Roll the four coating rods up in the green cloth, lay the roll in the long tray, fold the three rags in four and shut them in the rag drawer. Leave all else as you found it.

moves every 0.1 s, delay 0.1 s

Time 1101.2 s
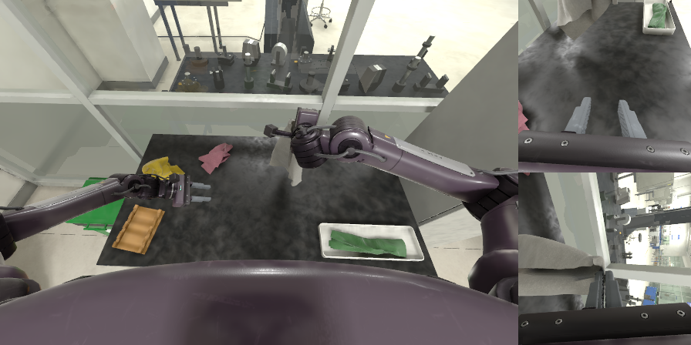C560 R528610360508546588509411545002e606580280 L449679331581556518513513402039e380585262 E500558

hold
R501499498500500500500
hold
hold
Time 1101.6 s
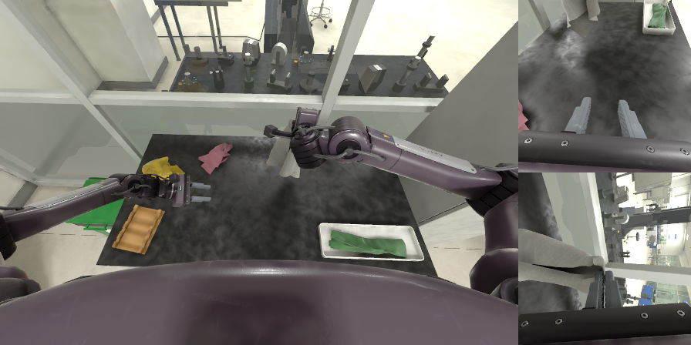C560 R529610360509545589508411545002e606579281 L449678331581556518513513402039e380585262 E500558

R500499499
hold
hold
hold
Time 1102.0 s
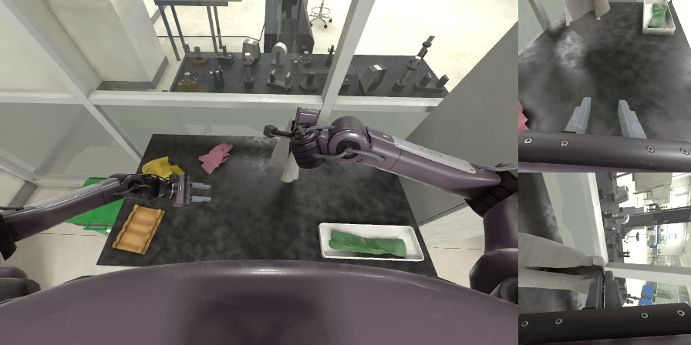C560 R529610360509545589508411545002e606580281 L449678331581556518513513402039e380585262 E500558

hold
hold
hold
hold
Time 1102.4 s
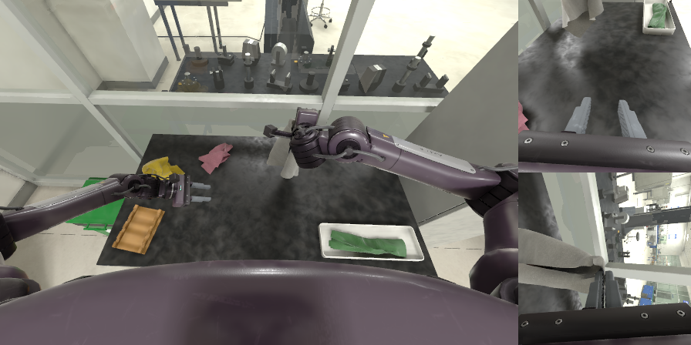C560 R529610360509545589508411545002e606580281 L449678331581556518513513402039e380585262 E500558

hold
hold
hold
hold
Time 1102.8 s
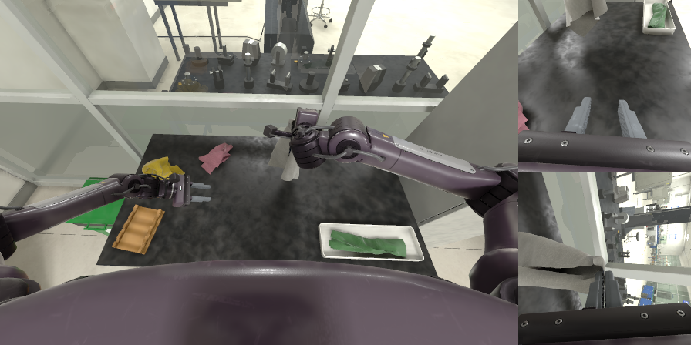C560 R529610360509545589508411545002e606580281 L449678331581556518513513402039e380585262 E500558

hold
L502499499500500500503
L504500498500499500500
L508500498500497499506
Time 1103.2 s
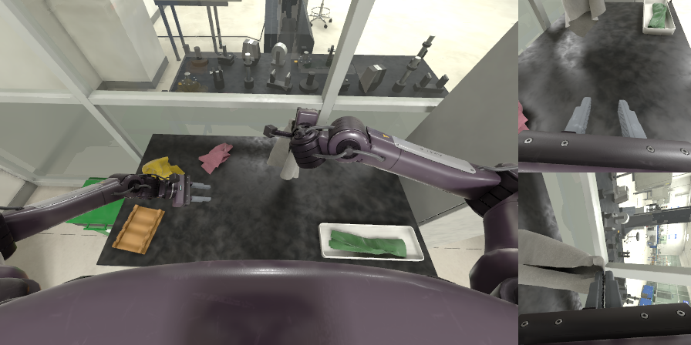C560 R529610360509545589508411545002e606580281 L449678331581556518513512402039e380585262 E500558

L515500497500495498500
L522500497500492497506
L528500496500490496500
L531500496500489496506
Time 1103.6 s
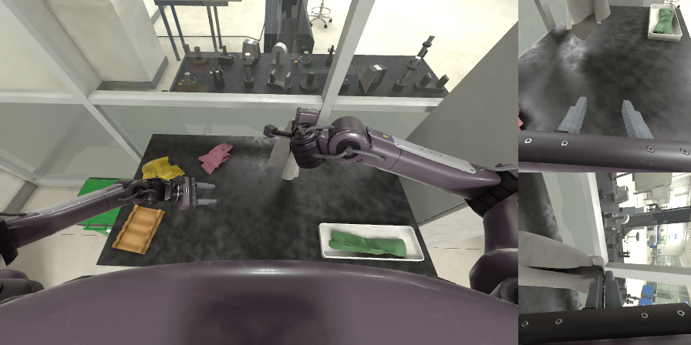C560 R529610360509545589508411545002e606580281 L455679330581554524521512403051e380587259 E500558

L532500496500488495500
L531500496500488495505
L531501496500488495500
L531501496500488495506
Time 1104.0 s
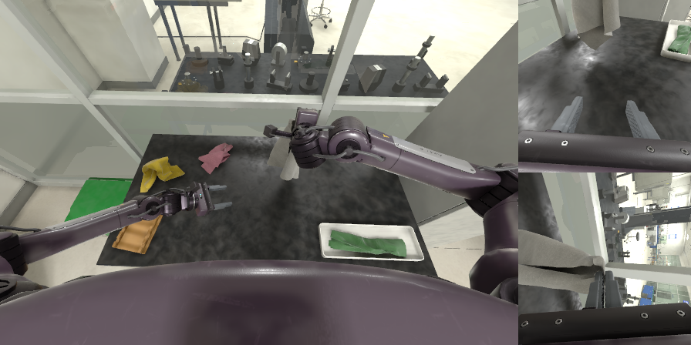C560 R529610360509545589508411545002e605580281 L469679329579548538539509408062e382594255 E500558

L530501496500488496500
L531501495500488496506e514519496
L531501495500488495500
L530501495500489495504
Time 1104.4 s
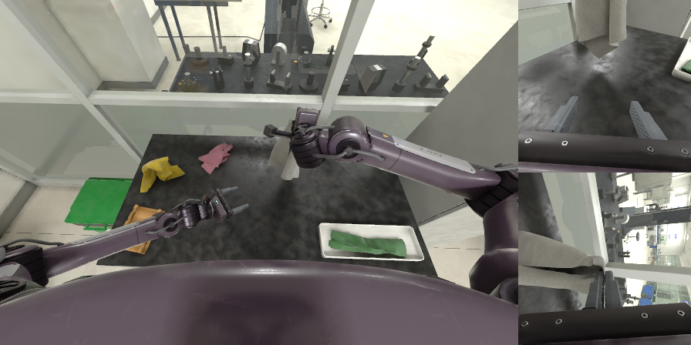C560 R529610360509545589508411545002e605580281 L484680328573542554557505418074e389604251 E500558

L526501496500489496500
L522501496500491497500
L516500497500494498500
L509500499500496498500
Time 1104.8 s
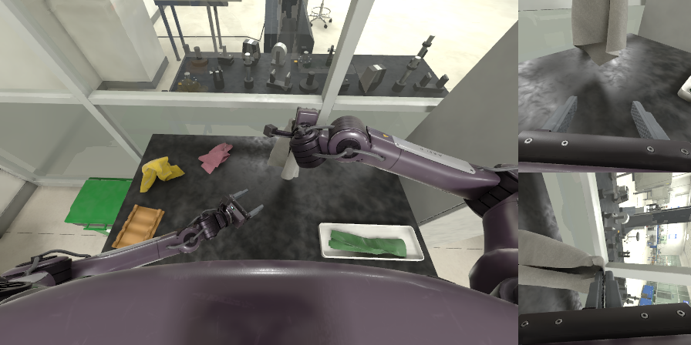C560 R528610360509545589508411545002e605580281 L494681326567539563568501427078e395610248 E500558

L504500499
hold
hold
hold
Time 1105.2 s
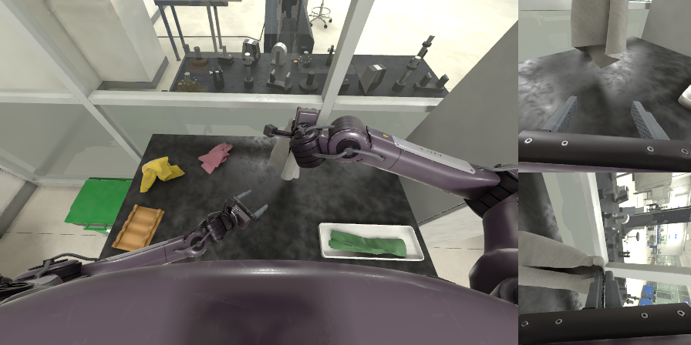C560 R528610360509545589508411545002e605580281 L497681326565538566571500429078e398613247 E500558

hold
hold
hold
hold
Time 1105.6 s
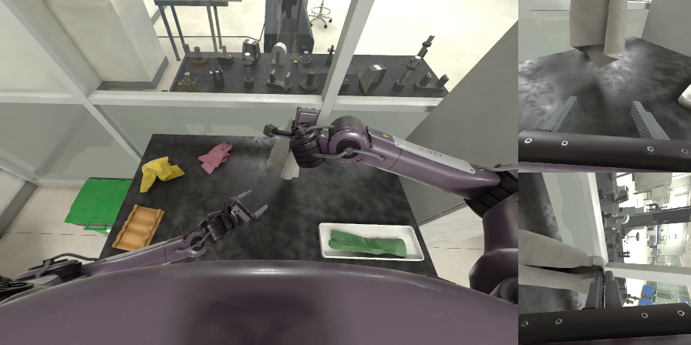C560 R528610360509545589508411545002e605580281 L497681326565538566571500429078e398612247 E500558

hold
hold
hold
hold
hold
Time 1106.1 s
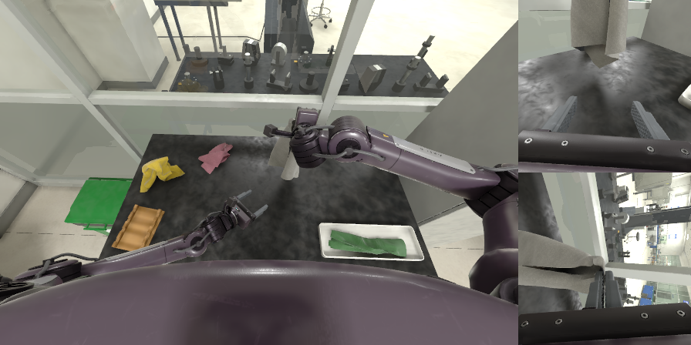C560 R528610360509545589508411545002e605580281 L497681326565538566571500429078e398612247 E500558

hold
hold
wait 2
Re498496504
Re496492509
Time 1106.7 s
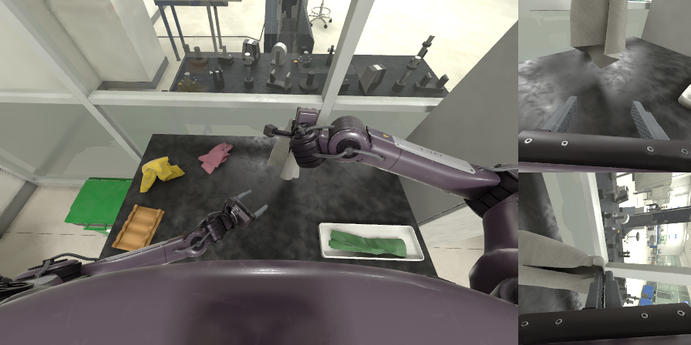C560 R528610360509545589508411545002e605579282 L497681326565538566571500429078e398612247 E500558

Re494489512
Re493487512
Re493485512
Re492483513
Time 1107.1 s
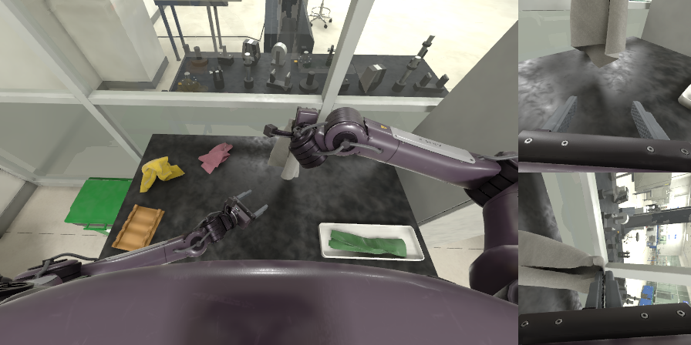C560 R528609360509545589508411545002e603575285 L497681326565538566571500429078e398612247 E500558

Re492480513
Re491478513
Re490475513
Re491473512
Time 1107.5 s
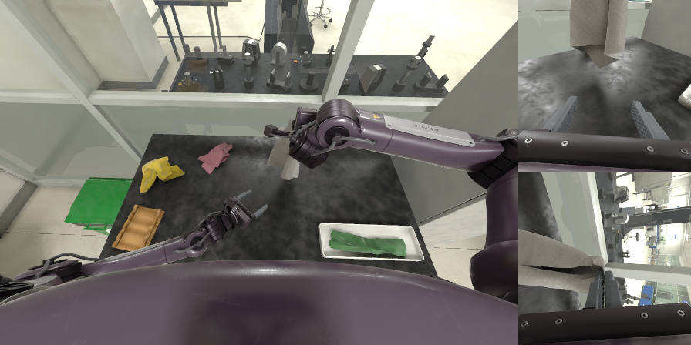C560 R528610360509545589508411545002e600567291 L497681326565538566571500429078e398612247 E500558

Re489470511
Re488468511
Re486467509
R499499498e483466510
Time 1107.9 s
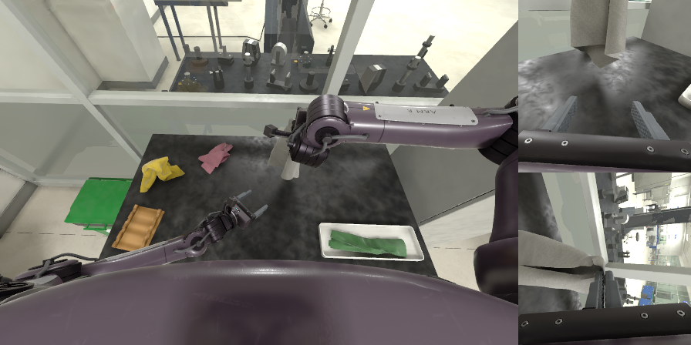C560 R529610360509545589508411545002e596554296 L497681326565538566571500429078e398612247 E500558

Re482465506
R500499498e485472504
R501499498498500500500e493484501
R501500497495500500500e501494498
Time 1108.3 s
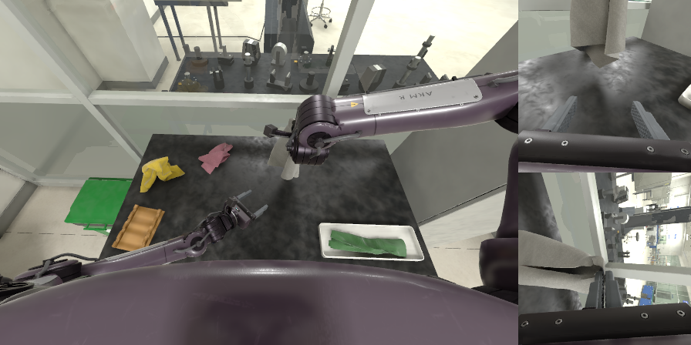C560 R529610360509545589508411545002e589540298 L497681326565538566571500429078e398612247 E500558

R501501495493499500500
R502501494491499500500e506493495
R502501494489499500500e504489495
R501501494488499501500e506492494
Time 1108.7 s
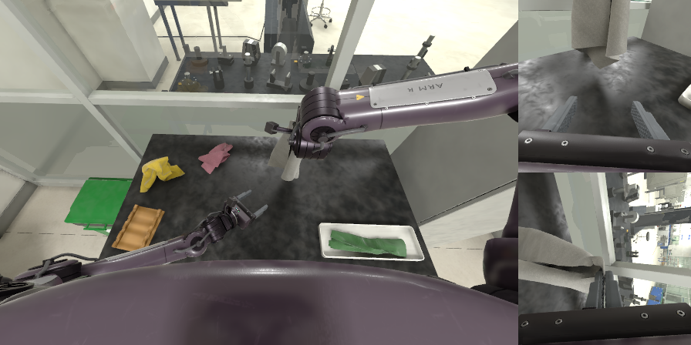C560 R529610359508556582508417556002e590535296 L497681326565538566571500429078e398612247 E500558

R501502494487499501500e508496494
R502501494487499501500
R502501493488499500500
R502501493488499500500
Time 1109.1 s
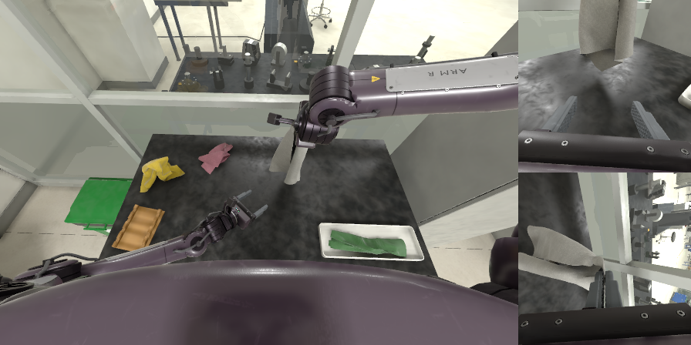C560 R530611357506571570508430571002e593534294 L497681326565538566571500429078e398613247 E500558

R502501493488499501500
R502501493487499501500
R502501493487499501500
R502501493488499501500
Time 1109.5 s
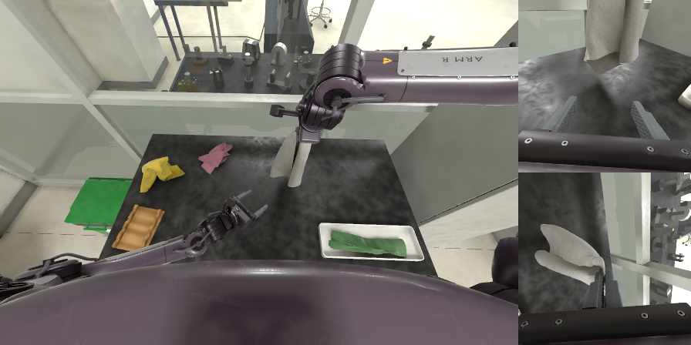C560 R531612355505582557507443582002e594534293 L497681326565538566571500429078e398612247 E500558

R502501493488499500500
R502501493488499500500e494494502
R502500493488499501500e492488501
R502500493487499501500e491487501
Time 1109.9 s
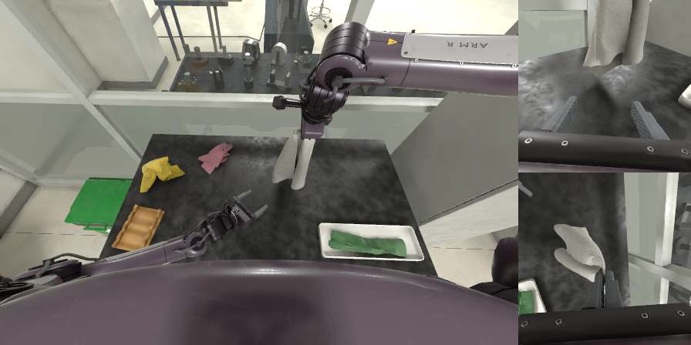C560 R531613352503591541506459591002e594532293 L497681326565538566571500429078e398612247 E500558

R502500493487499501500e489488502
R502500493488499501500e489491503
R502499492488499500500e488493504
R502499492488499500500e487492504
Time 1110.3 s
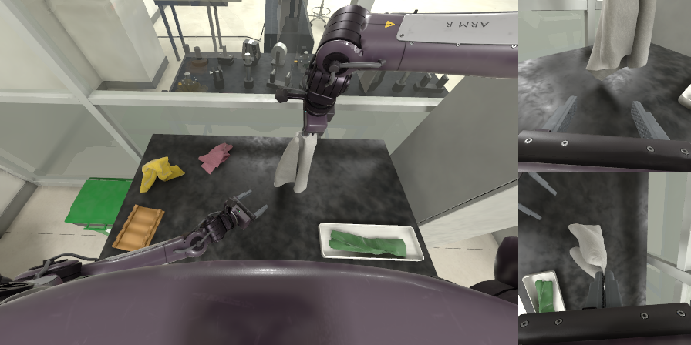C560 R533613349501598520505480598002e589526294 L497681326565538566571500429078e398613247 E500558

R502500493488499501500e486493504
R502499493488499501500
R502499493489500500500
R501500494492500500500e487496505 L500499499
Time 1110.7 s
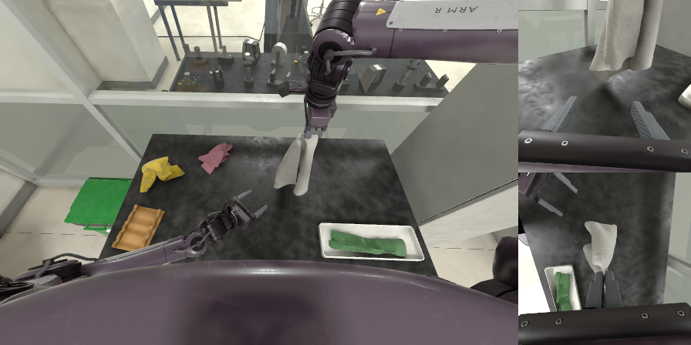C560 R533613346500600502503498600002e584524295 L497681326565538566571500429078e398612247 E500558

R501500496495499500500e490493502
Re493496501
R501499498499500500500
hold
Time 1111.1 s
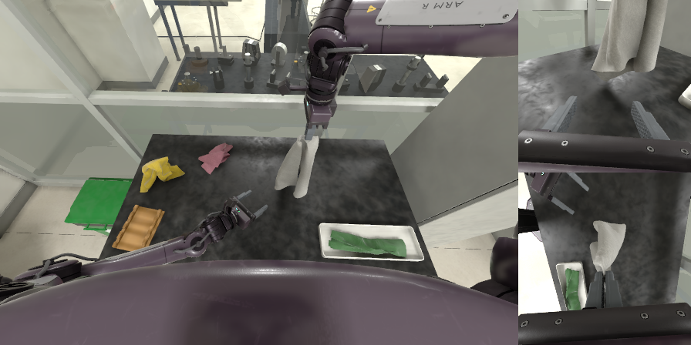C560 R534613345500600495503505600002e582522295 L497681326565538566571500429078e398612247 E500558

hold
hold
hold
hold
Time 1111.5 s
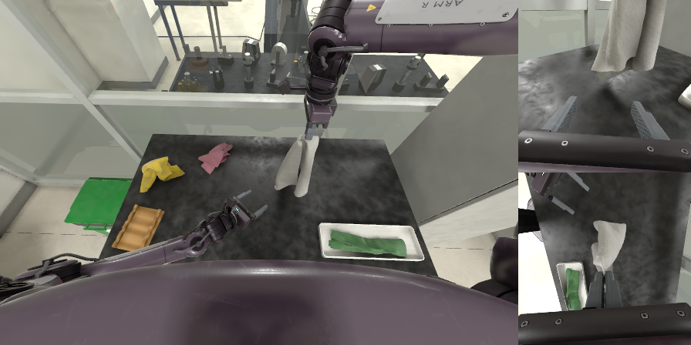C560 R534613345500600495503505600002e582522296 L497681326565538566571500429078e398612247 E500558

R501500498
hold
hold
R501499498
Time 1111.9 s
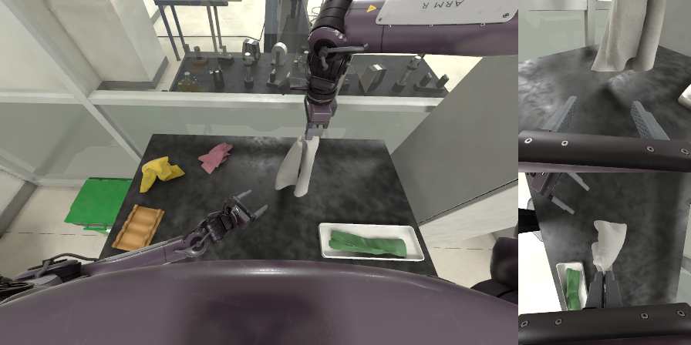C560 R534613345500600495503505600002e582522296 L497681326565538566571500429078e398612247 E500558

hold
hold
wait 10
L500499499501500500531
hold
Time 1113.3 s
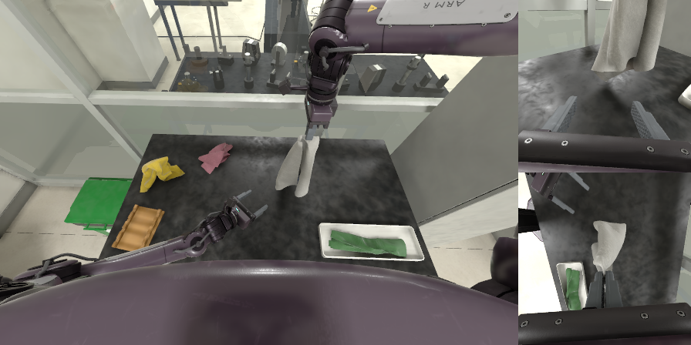C560 R534613345500600495503505600002e582522295 L497681326565538566571500429078e398612247 E500558

hold
hold
hold
hold
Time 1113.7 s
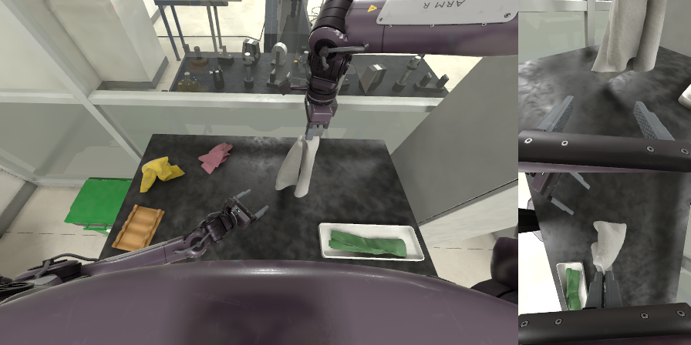C560 R534613345500600495503505600002e582522295 L497681326565537566571500429094e398612247 E500558

hold
hold
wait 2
R500499498500498500500
R500499498500496500500
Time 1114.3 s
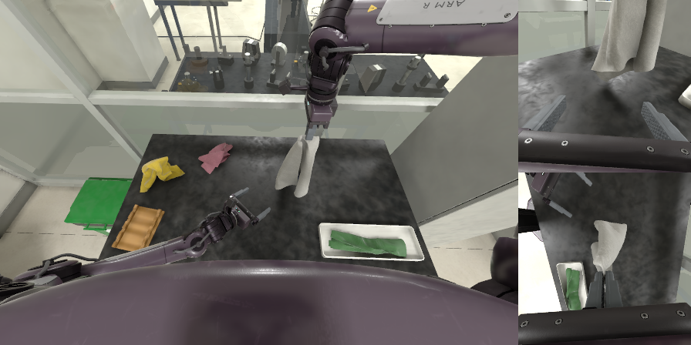C560 R534613345500600495502505600002e582522295 L497681326565537566571500429109e398612247 E500558

R500500499500492500500
R500500499500488500500
R500499499500486500500
R500499498500484500500
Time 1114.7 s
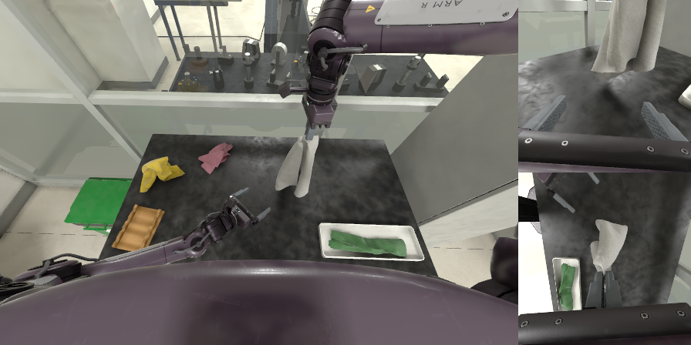C560 R534613345501600495488505599002e581521295 L497681326565537566571500429109e398612247 E500558

R500499498500483500500
R500499498500482500500
R501499499500482500500e494494500
R501499499500483500500
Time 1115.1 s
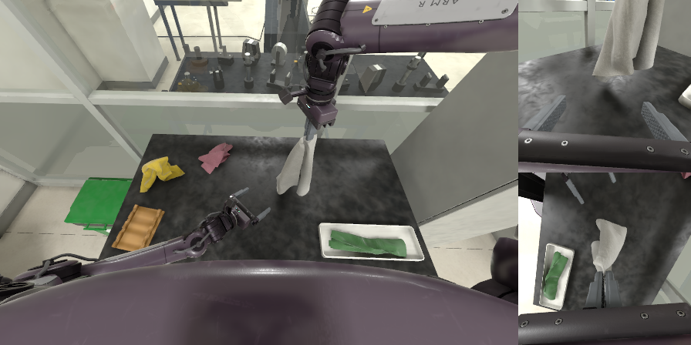C560 R534613345503600495462505592002e580520295 L497681326565537566571500429109e398613247 E500558

R500499499500483500500
R500500498500483500500
R500499499501483500500
R500499499501483500500
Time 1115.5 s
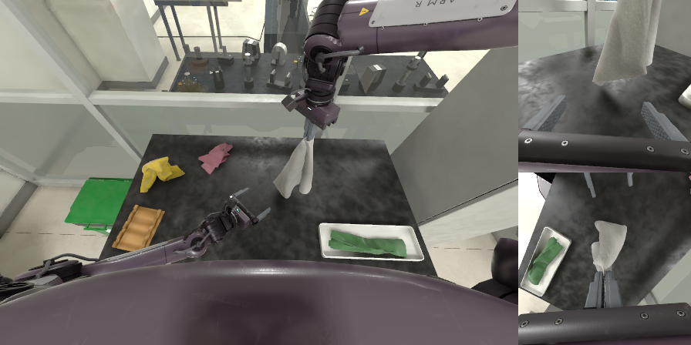C560 R534614345504600496439506579002e579518295 L497681326565537566571500429109e398613247 E500558

R501499498500483500500
R501500498500483500500
R500499499500483500500
R500499499500483500500e498503502
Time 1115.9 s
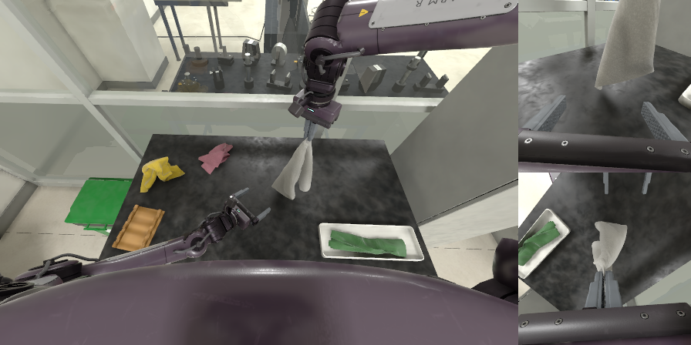C560 R534614345505600497421505561002e578516294 L497681326565537566571500429109e398613247 E500558

R500499499500483500500
R500499499500483500500
R500499498500483500500
R500500498500483500500
